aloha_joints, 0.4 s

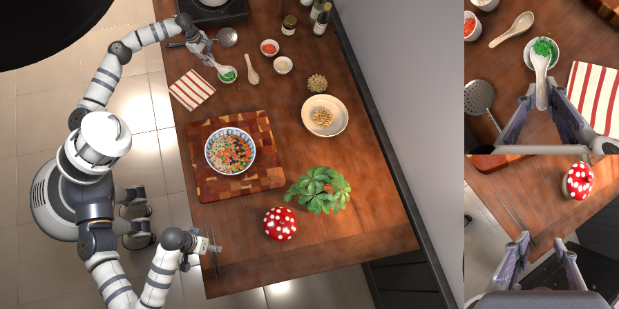R joints 152 69 87 124 -85 -99 -8, 404 -301 186, 41 -9 -91, 79 -46 40, 44. L joints 138 60 67 52 115 74 -54, 555 493 90, 37 -17 -91, -66 -74 -12, 16. Torso joints 350. Camera 423 -422 1382, 10 33 -94, 98 -22 2
[2.415, 1.047, 1.168, 0.906, 2.006, 1.297, -0.951, 0.14, 2.654, 1.205, 1.525, 2.157, -1.487, -1.725, -0.143, 0.37, 0.350]

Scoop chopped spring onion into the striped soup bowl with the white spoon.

[2.256, 1.122, 1.294, 0.743, 2.293, 1.295, -1.184, 0.00, 2.654, 1.205, 1.525, 2.157, -1.487, -1.725, -0.142, 0.37, 0.350]
